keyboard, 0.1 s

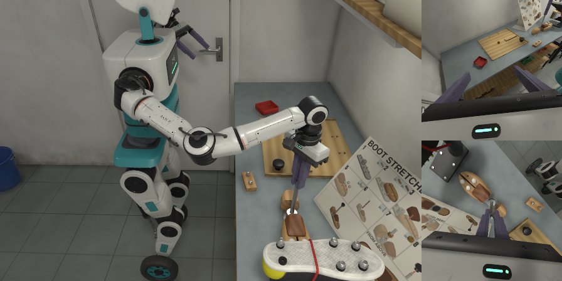R 246 663 648, 0 100 0, -51 0 86, 13. L -73 521 1423, 72 59 -37, -47 2 -88, 128. Base. Camera 843, -2 60 80, 100 4 0

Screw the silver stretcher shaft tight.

R> z17
